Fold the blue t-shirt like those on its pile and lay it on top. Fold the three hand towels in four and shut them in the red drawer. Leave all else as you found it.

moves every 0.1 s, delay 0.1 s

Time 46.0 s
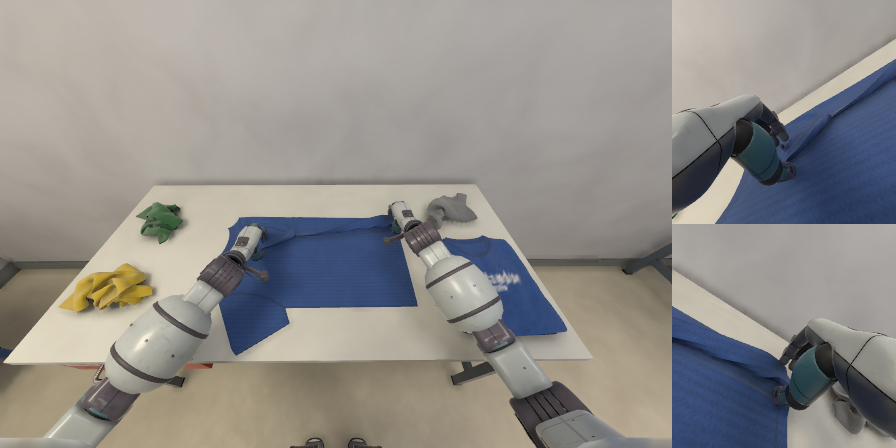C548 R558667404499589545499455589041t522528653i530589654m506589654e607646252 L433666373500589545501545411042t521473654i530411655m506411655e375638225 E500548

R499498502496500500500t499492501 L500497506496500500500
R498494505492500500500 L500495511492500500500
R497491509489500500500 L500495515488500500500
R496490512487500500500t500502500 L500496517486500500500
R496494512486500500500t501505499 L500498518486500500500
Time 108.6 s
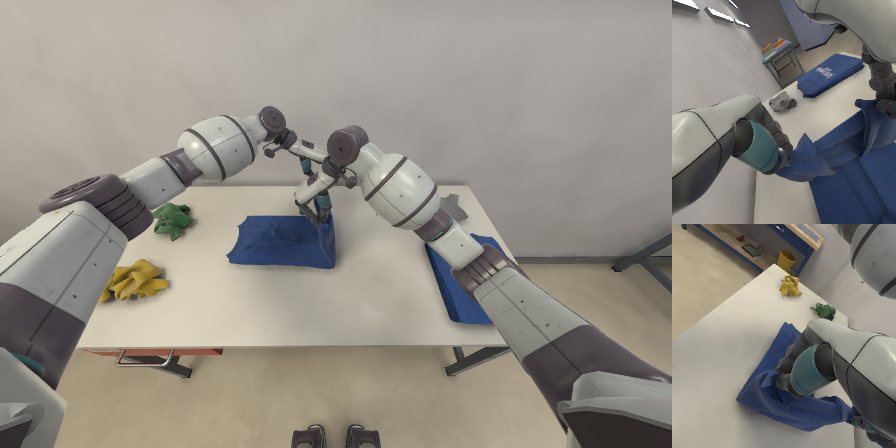C548 R485628371514599499401514499000t520547653i531563655m507562653e586616315 L485628418515599501401515493000t521455654i530436655m504438654e391577326 E500548

R467504499 L467504499500499499500e483501488
R467506500500500498500 L467506500500499498500e485504488
R467510499500500498500e477493511 L467510500499499498500e486505489
R468512499501500498500e483488513 L468513500
R469512500501500498500e481491510 L469513500500499499500
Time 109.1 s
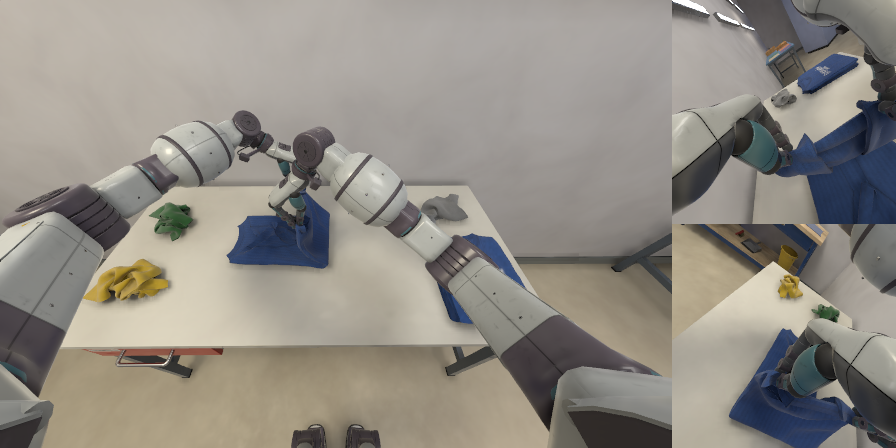C548 R467631370518598499402518499000t520547653i531563655m507562653e572614321 L467630418518598501402518491000t521455654i530436655m504438654e382578320 E500548

R471513500500500498500 L471514500500499499500
R471515499500500499500 L471515499500499499500
R472516499501500499500 L472516500500499499500
R474518500501500498500 L473519500500499499500
R475521499 L475521500500499499500
